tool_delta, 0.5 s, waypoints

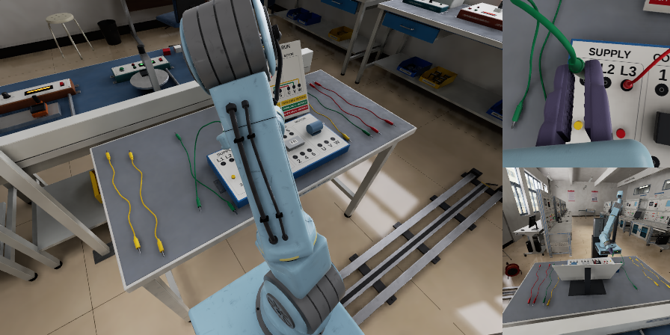R -72 505 579, -59 61 53, 68 1 74, 11. Base. Head -32 49. Camera 1481, 0 76 65, 100 0 0

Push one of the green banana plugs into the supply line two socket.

R435512546490507506489 B500500500
